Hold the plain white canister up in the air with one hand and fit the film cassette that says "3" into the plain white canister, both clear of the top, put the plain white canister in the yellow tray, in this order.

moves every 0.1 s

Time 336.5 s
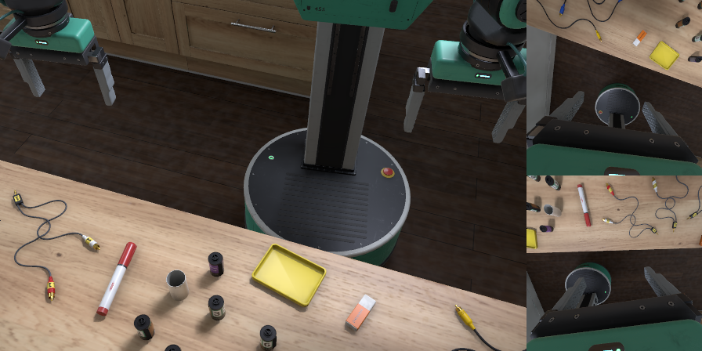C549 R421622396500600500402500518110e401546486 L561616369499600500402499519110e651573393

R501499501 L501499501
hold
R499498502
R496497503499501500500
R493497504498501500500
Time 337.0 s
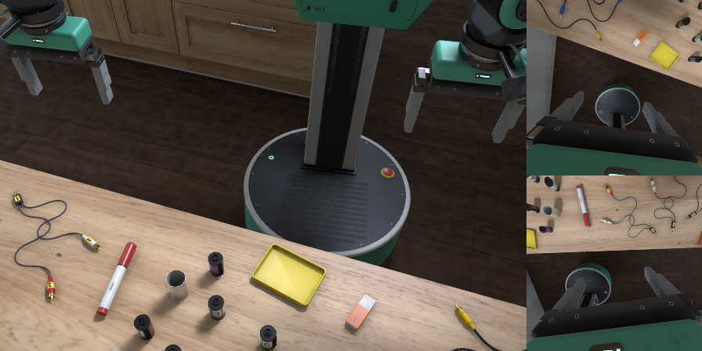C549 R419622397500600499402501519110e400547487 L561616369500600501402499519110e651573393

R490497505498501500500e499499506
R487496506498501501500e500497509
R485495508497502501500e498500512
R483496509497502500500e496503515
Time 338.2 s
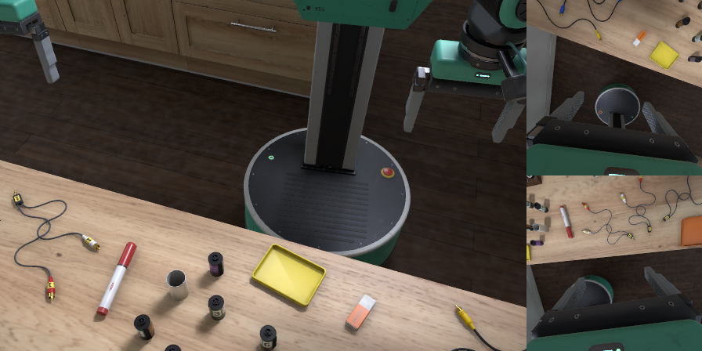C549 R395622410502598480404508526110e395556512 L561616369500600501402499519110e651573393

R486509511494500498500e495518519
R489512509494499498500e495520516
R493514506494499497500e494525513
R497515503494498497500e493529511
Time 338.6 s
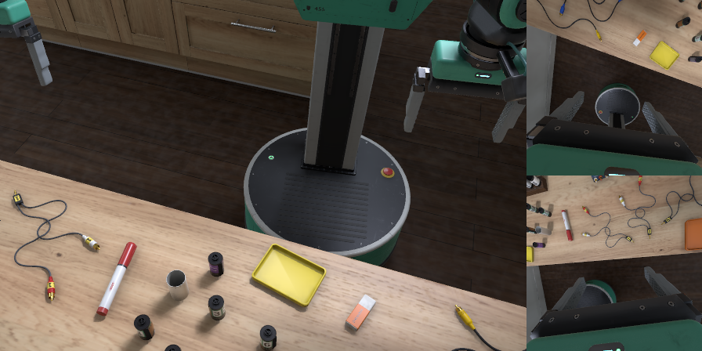C549 R390628413507595471404514524110e392566521 L561616369500600501402499519110e651573393

R500516500494497497500e493531506
R504517496494496497500e494531504
R508518493494495497500e494534500
R513517489493494498500e494535496
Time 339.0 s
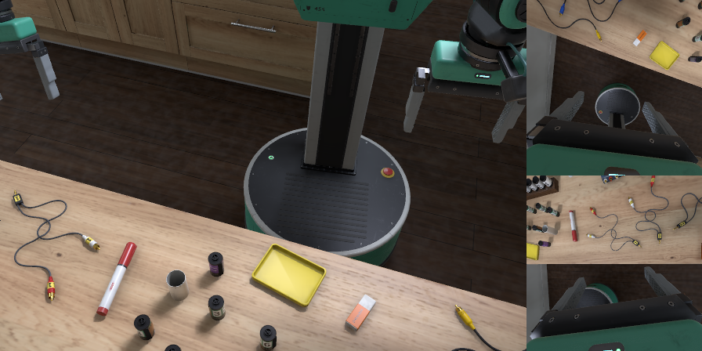C549 R392636410514592463403521515110e390579524 L561616369500600501402499519110e651573393

R517514485493493498500e495531493
R520513483494492498500e495530488
R522512480494491498500e496529485
R525509477493491499500
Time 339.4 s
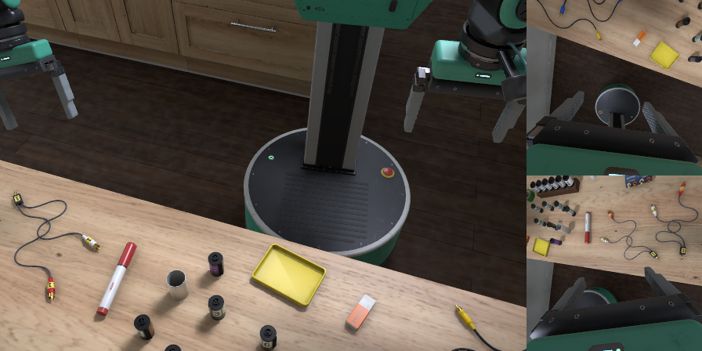C549 R400642401521587456403524501110e388591519 L561616369500600500402499519110e651573393

R527507478493491500500e498523481 Le499500500
R529503477493490501500e498520478
R530499476493490501500e498516476
R531500476494490502500e499512475
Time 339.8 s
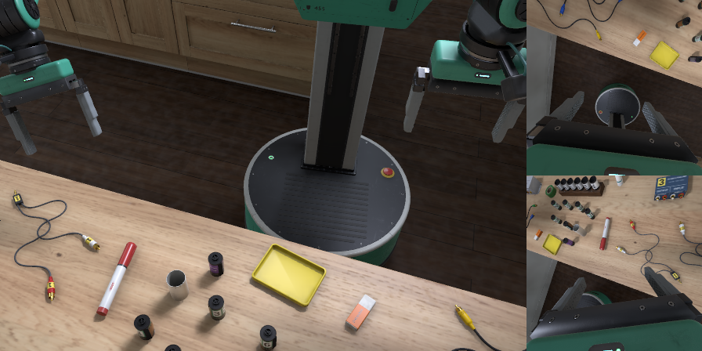C549 R412644390527583451404522484110e387599511 L561617369500600501402500519110e651572393

R530497477494490503500e500509473
R529496479494490503500e501507474 L501499501
R528494480494490503500e501504475
R528493482494490503500e501500477
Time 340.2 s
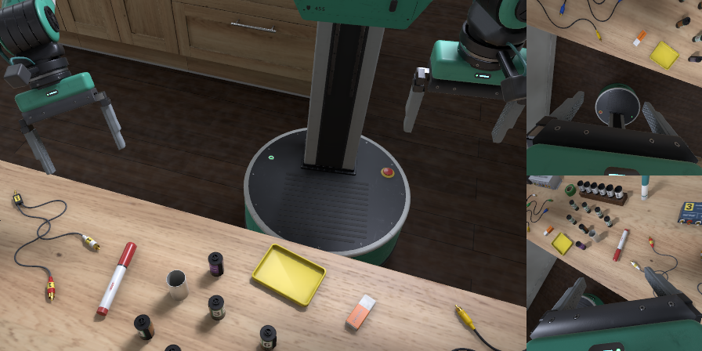C549 R423643381530581449406516470110e387602501 L561616369500600500402500519110e651572393

R526492484495491503500e502500477
R524492485496492504500e502499478
R522492487496493504500e502498481
R520492489496494504500e502497483
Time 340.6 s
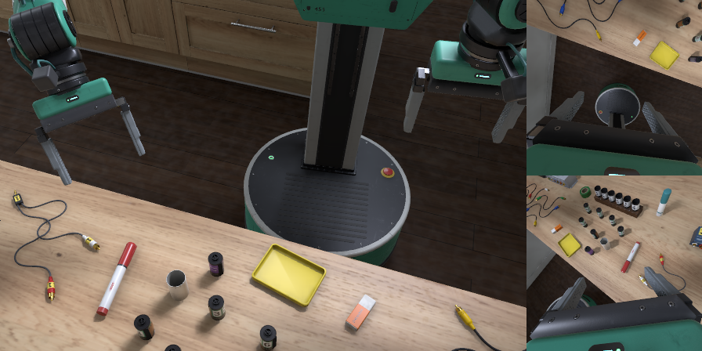C549 R434640374533579448410508456110e388601492 L561616369500600501402500519110e651573393

R517492490496494503500e502496485
R514493492497495503500e502495486
R512494494498496503500e502496488
R510495496498496502500e502498490
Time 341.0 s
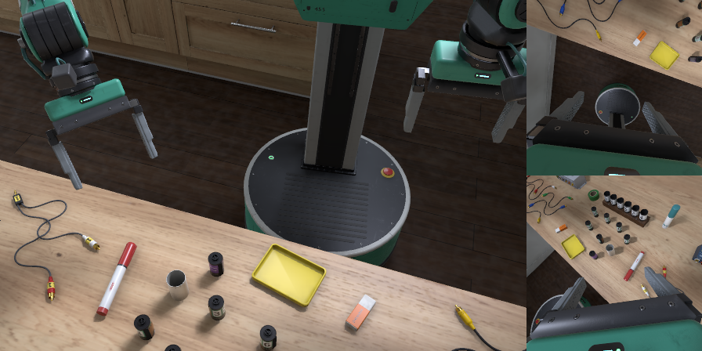C549 R439637370533578447414502449110e389599486 L561616369500600501402499519110e651573393

R508497497498497501500e501499494
R505497499499499501500e501500495
R503497500e501499495
hold
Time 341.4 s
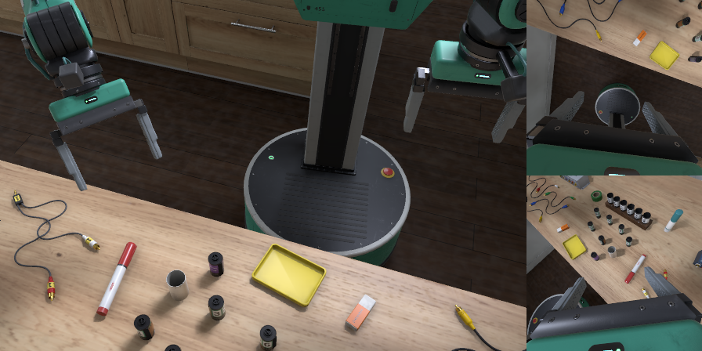C549 R441637369533578447415500448110e389598485 L561617369500600501402499519110e651572393

hold
hold
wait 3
R502498502
hold
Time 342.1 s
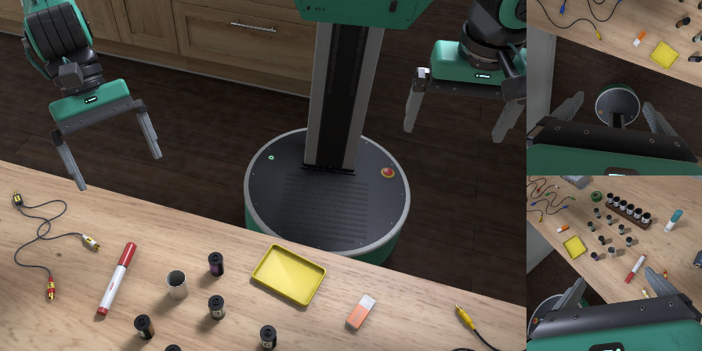C549 R441637369533578447415500448110e389598485 L561616369500600501402499519110e651573393

hold
hold
R502502497499497500495 L489506496497503501495
R504506492499495500488 L475513490494505501488
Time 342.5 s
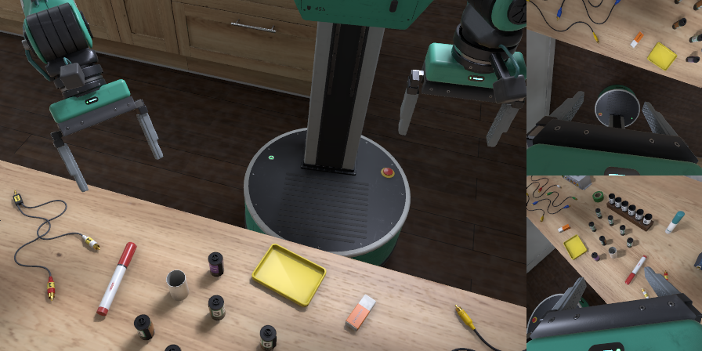C549 R442637368534577447416500446100e389598484 L558618368499600498402499521100e650573392

R505510488499493499500 L465518486493507501500
R506512486499492499492 L460520483492508502493
R507512485499491499500 L459521483491508503500
R508512485498490499493 L459521484490509503494
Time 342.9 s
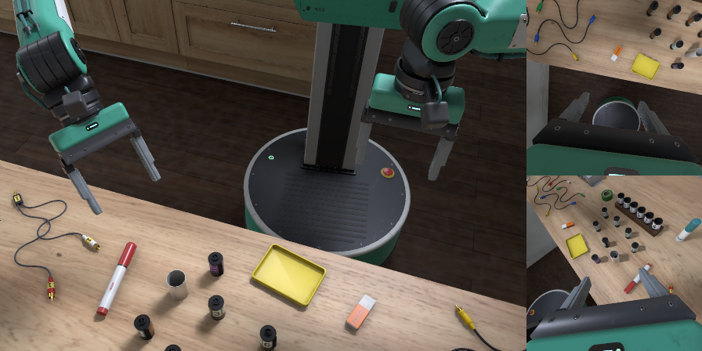C549 R444643361542576451424501435083e391601478 L540628360495599486405500533085e636577386

R508513485498490499500 L459521484490509503500
R508514485499490499493 L458521484491509504493
R508513485499490499500 L458521484491509504500e469511493
R508514486499490500494 L458521484491509504493e467511494
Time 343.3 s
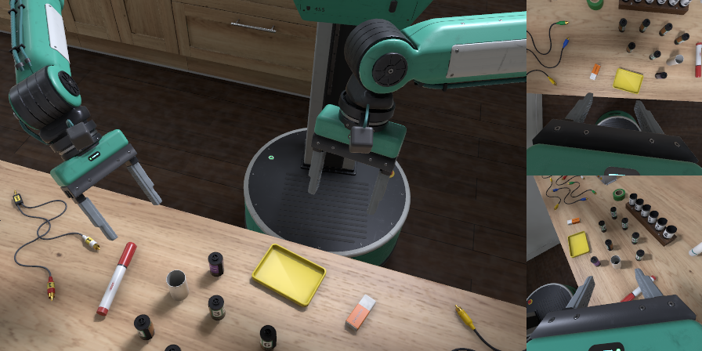C549 R446650354551575457435500424070e394605469 L521637353487596475411500545071e622581383

R508514487498491499500 L458520484491508505500
R508515487498491499495 L458521484491508505493
R509515488499490499500 L458521484491509506500
R510516489499490499496 L458522484491509506494
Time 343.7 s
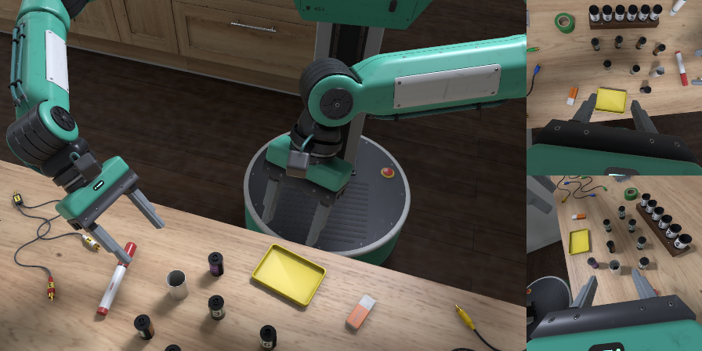C549 R450657348558573464447500415061e398611461 L502647347476591466417500556058e608588381

R509516491499491499500 L460524484492509506500
R509516492499491499500 L461526484492509506496
R509515495499491499500e513509482 L465528485492509506500
R508513497500492499500 L469529486492509507500
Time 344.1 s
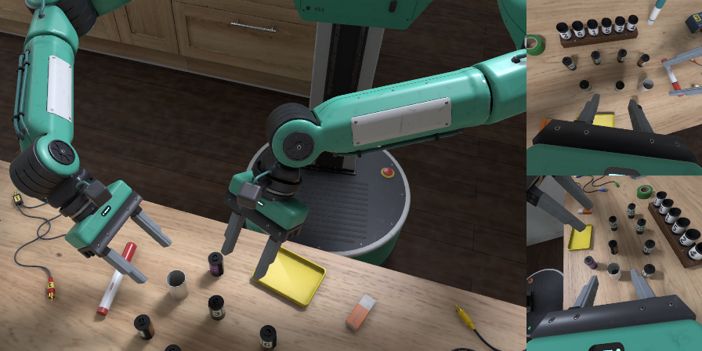C549 R453664345564571471459500409061e403615453 L485659340464584460426500567054e596597382

R507511499500494499500 L479528489493507506500
R506508500499496500500 L489522492495505504500
R504503501 L496511497
R502499501500500500500 L500503500499501501500
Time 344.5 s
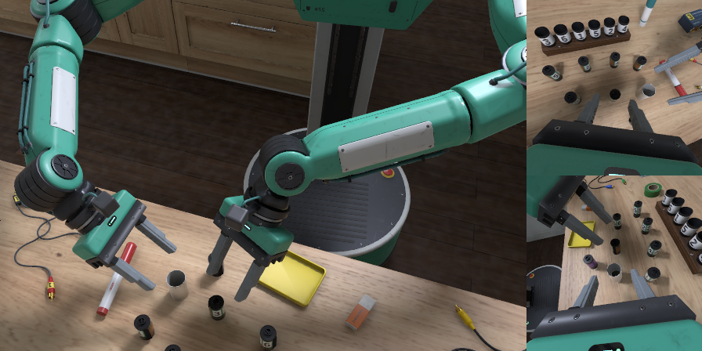C549 R455668344566571474464499407061e406618451 L480667337458580458430500571054e592604383

hold
hold
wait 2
L502498501
L503498501
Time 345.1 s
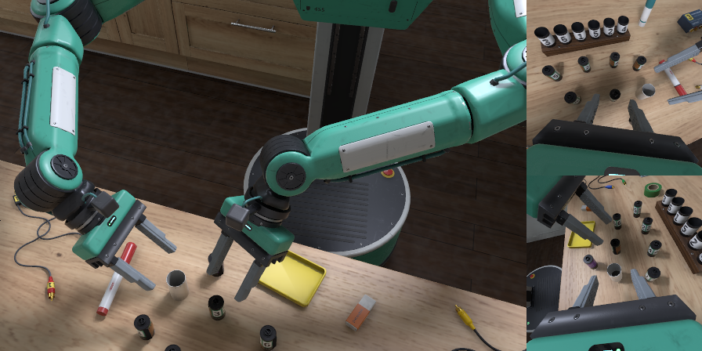C549 R455667344566571474464500407061e406618451 L480667337457580458430500571054e592605383

hold
hold
hold
R503506500500500500495 L498504499500500500495
R507514498500500500488 L494509497500500500489
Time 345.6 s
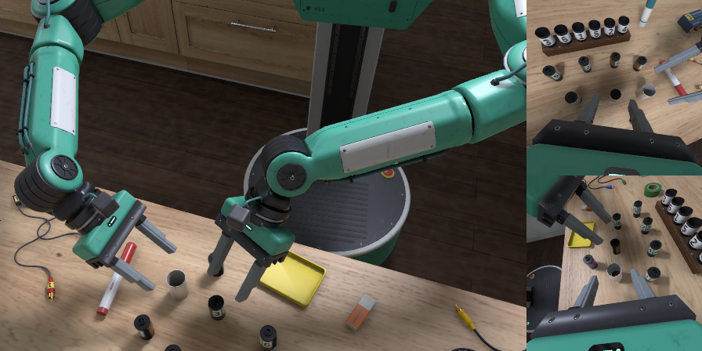C549 R455668344566571474464500407057e406618450 L480668337457580458430500571051e592605383

R511521497 L492514495
R512522496500500500496 L492515493499500501496
R512518497 L493513494
R510512498 L496509496500500500500
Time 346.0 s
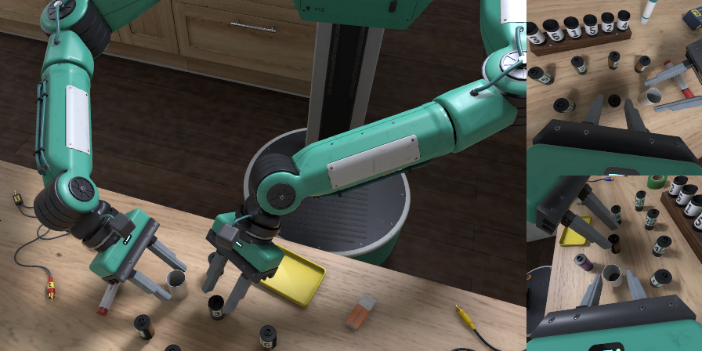C549 R459678342566570474464500407045e410623447 L476674334457580458430500571039e587609385

R505506500 L498504499
hold
hold
R501498501500500501479 L502498501500500500478
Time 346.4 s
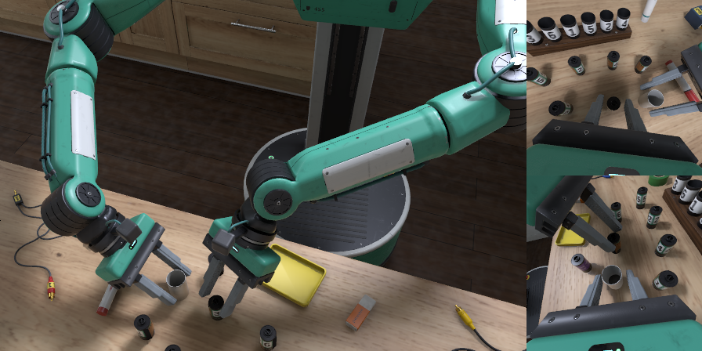C549 R460680342566571474464500407045e410624447 L475676333457580458430500571039e585610386

Re502497496
R501498500500500500500
hold
R502498501 L501498501
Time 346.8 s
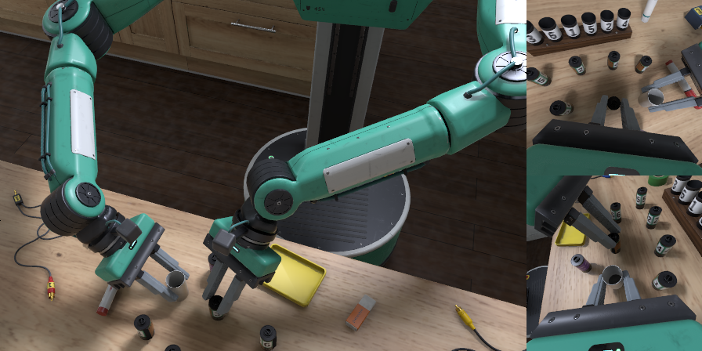C549 R460679342566571474464500407030e410623447 L475676333457580458430500571025e585610386

R502490502500499500500 L501492501
R501480502500497500490 L501483502500501501490
R501469502500495500500 L501474502500502501500
R502463502500492500500 L501468501500503500500
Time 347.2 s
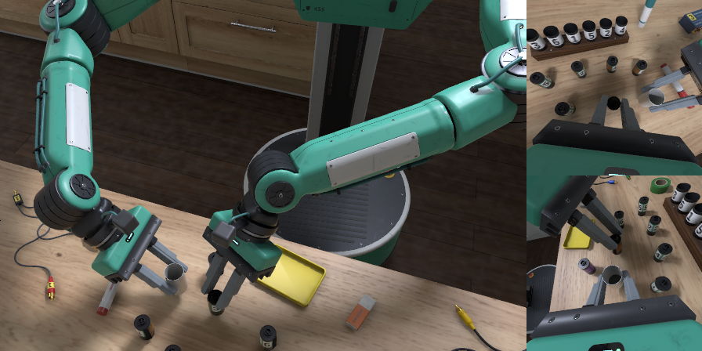C549 R461672342567571477468500405030e410620446 L475669333456580459431500572025e587607385

R507464502500489500500e507485484 L501462503500504500500
R513470501500486500500e512485480 L502458505500504500500
R518479500500483500500e519492477 L506456509500505500500
R520487501500483500500 L509457513500507500500
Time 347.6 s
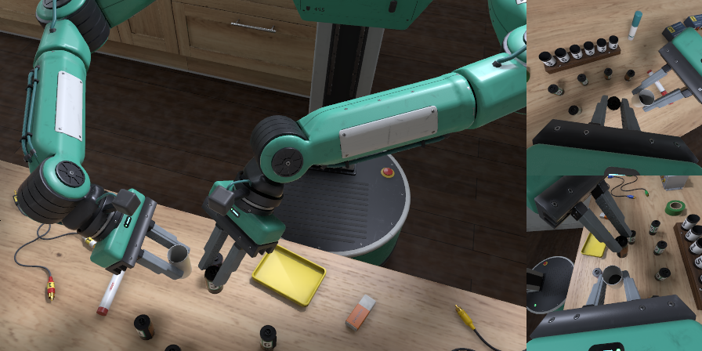C549 R465659342570571491488500401030e413615439 L476652335454580461436500577025e591597383

R521492501500483500500 L512459518500509500500
R520493500500484501500 L514464522500509500500
R519494500500485501500 L508470519500509500500
R517495501500487500500 L498476512500509500500
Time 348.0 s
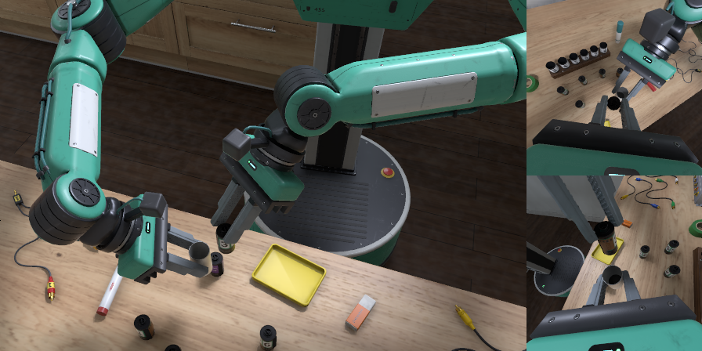C549 R472657342570571507510500400030e423614430 L480638342449580466445500584025e600589382

R512497501500490500500 L488490502
R507497501500493500500 L485503495
R504498501500496500500 L490509495500500500500
L497508498
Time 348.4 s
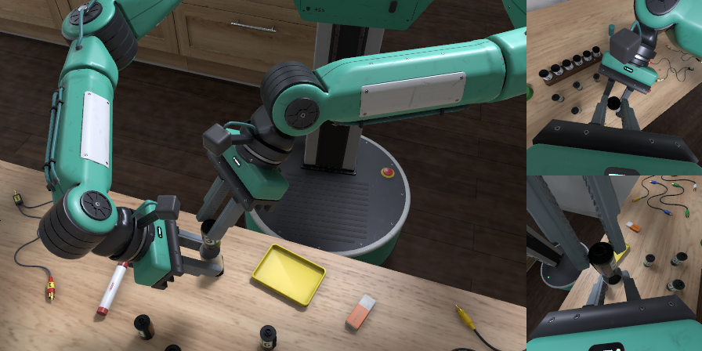C549 R477656341569571517523500403030e428613425 L475636342448580470451500587025e595590382

R503498502 L501504500
hold
hold
hold
hold
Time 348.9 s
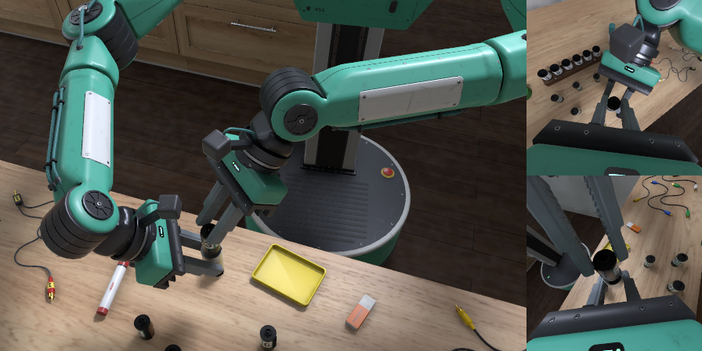C549 R477656342569571517524500403030e428613425 L475637342448580470451500587025e594591383

hold
L501499501
L500500501501500499500
L500502500
L500503500
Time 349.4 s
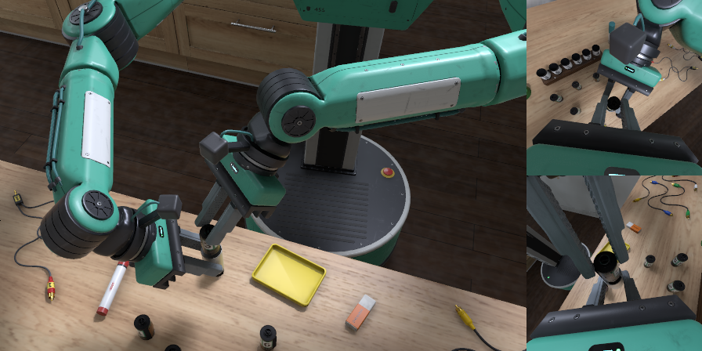C549 R477656342569571517524500403030e428613425 L475638342449581471451500587025e593591383

L501502501
L502501501
hold
L501501501
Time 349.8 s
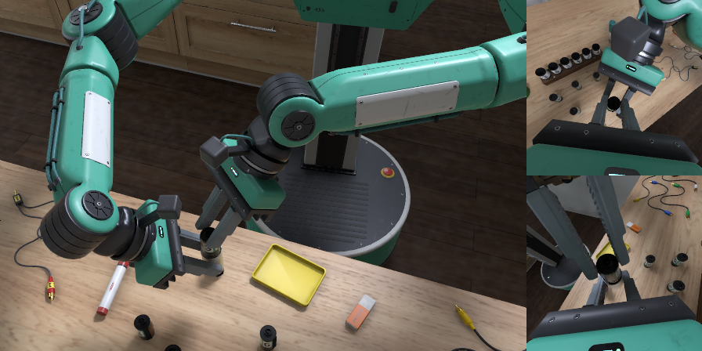C549 R477656342569571517524500403030e428613425 L475639341448581471451500587025e593592383

L501502501
L501504501
L501504501
L501504501
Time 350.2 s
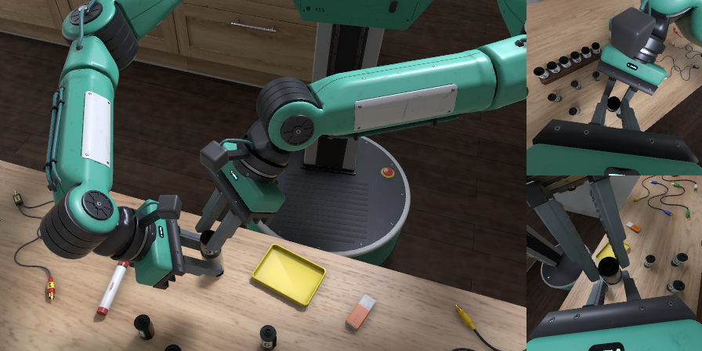C549 R477656342569571517524500403030e428613425 L475641341448581471451500587025e593593383

L502504501
L502504501
L501504501
L501504501
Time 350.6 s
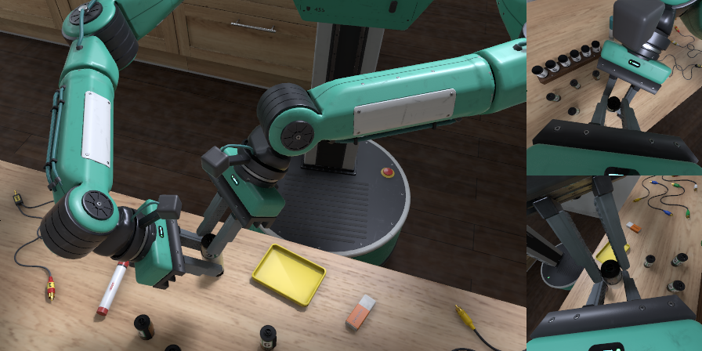C549 R477656342569571517524500403030e428613425 L475643341448581471451500587025e593594383

L501504502
L501504502
L501504501
L502503501
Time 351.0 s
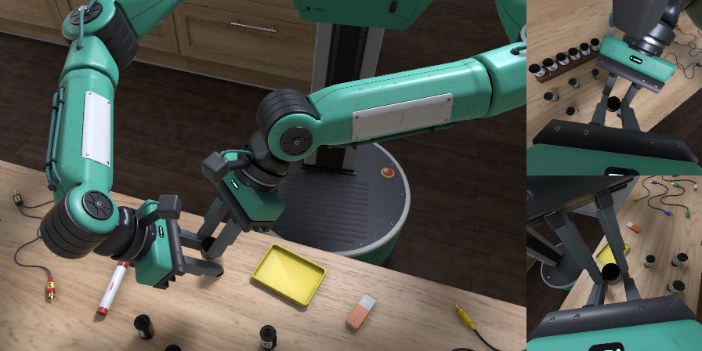C549 R477656342569571517524500403030e428613425 L475646341448581471451500587025e593595383

L502502501
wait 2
L501499501
hold
L501499501500500500510
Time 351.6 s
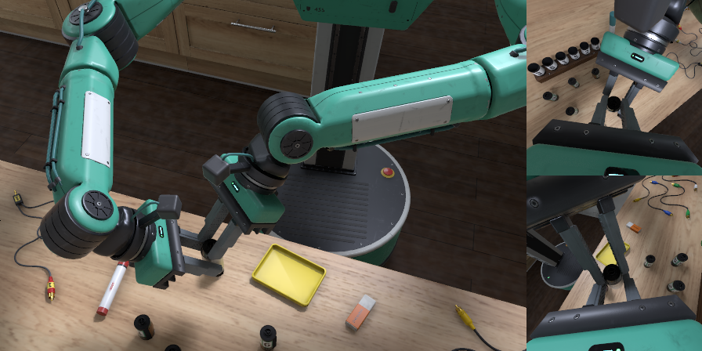C549 R477656342569571517524500403030e428613425 L475647341448581471451500587025e593596383

hold
hold
hold
L505493504
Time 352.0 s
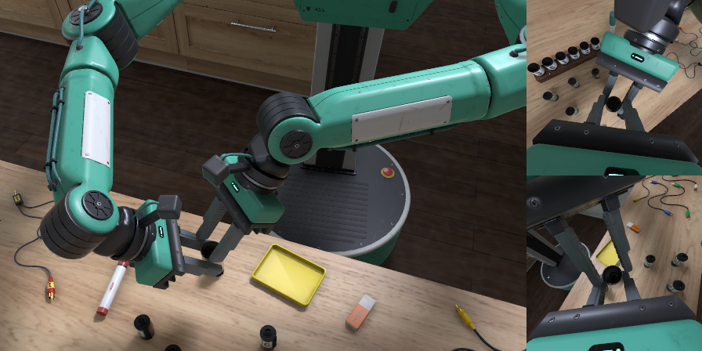C549 R477656342569571517524500403030e428613425 L475647341449581471451500587035e593596383

L512483508
R506499503 L523476513499499500507
R514500505500499500500 L534476519499498500500
R524501508500498500500e506501495 L542481524500496500506
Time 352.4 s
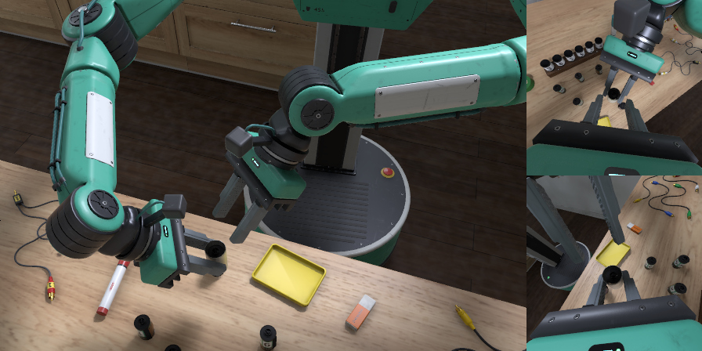C549 R479656342569571517524500403030e428614425 L484639346449580469449501586042e604590382

R533502511500497500500 L546488527501495500500
R540503513499496500500 L548492528500495500505
R545504515500496500500 L548493528500495500500
R543511514500496500500e513508494 L547493527500494500505
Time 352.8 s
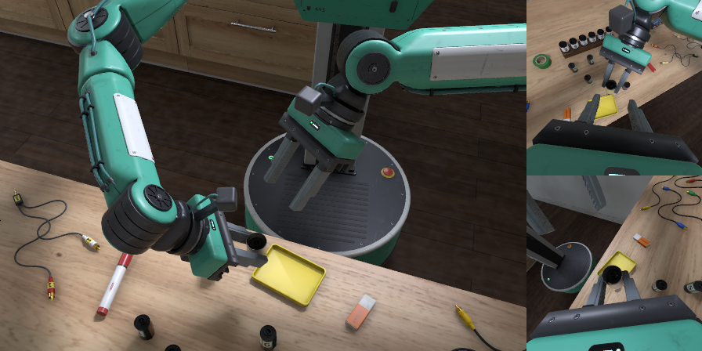C549 R496658347568571521529500404030e430616424 L504634358451580465443501582052e624585383

R536523512500497500500 L546494526500495500500
R524531509500498500500 L540495523501496500503
R511535505 L531496518501496500500
R502531502500499500500 L519497512
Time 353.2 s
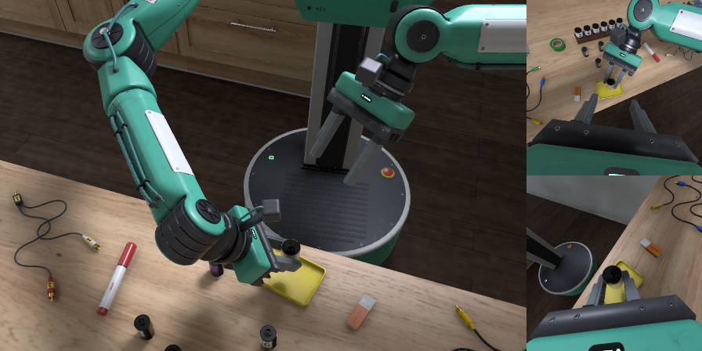C549 R507670350567571523533500406030e435622423 L521632367453580462437500578060e640584386

R499523501 L508499506
R499514500
R500508501e504501498
R500503501
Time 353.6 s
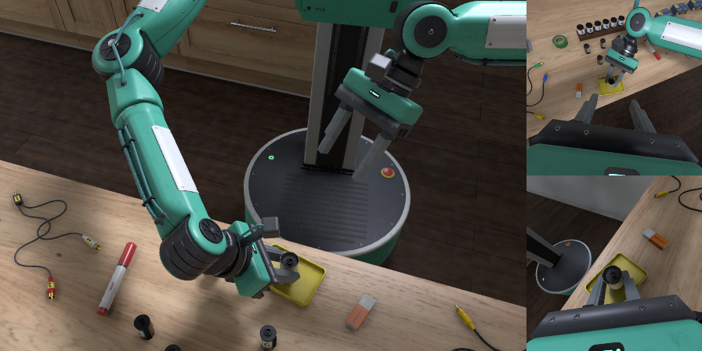C549 R507678350567571524534501406030e437625423 L523632368454580462437500577060e642584387

R500500501
hold
hold
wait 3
L499499502
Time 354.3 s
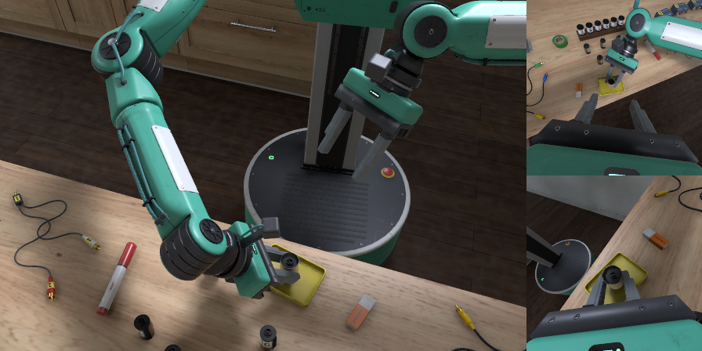C549 R507679350567571524533500406030e437625423 L523632368454580462437500577060e642584387

hold
hold
hold
R500500501500500500524
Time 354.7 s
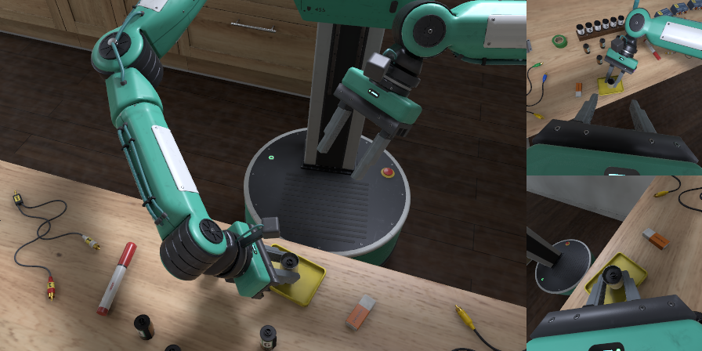C549 R507679350567571524533500406032e437625423 L523632368454580462437500577060e642584387

hold
hold
hold
R498494500
